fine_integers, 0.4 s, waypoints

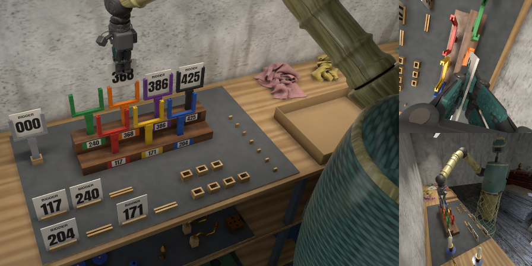R 933 -275 352, 1 -1 -100, 85 -52 1, 2. Base. Camera 152 632 1121, 35 -67 -66, -85 -52 8
93325,-27509,35155,27315,15353,32,219,0,0,0

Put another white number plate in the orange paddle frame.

93330,-27535,30962,27316,15353,32,0,2,0,4
